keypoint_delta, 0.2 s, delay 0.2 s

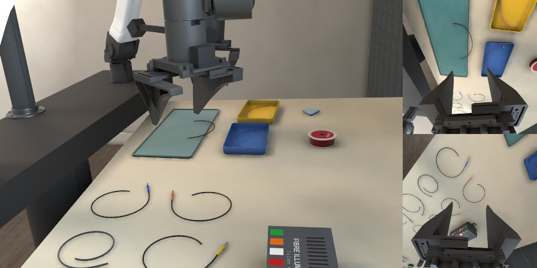R -55 214 652, -1 100 -1, 82 2 58, 75. L 3 245 966, -11 99 -13, 99 10 -10, 75. Camera 380, -2 36 93, 100 7 0

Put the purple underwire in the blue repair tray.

R500500500 L498496502506501499497501500
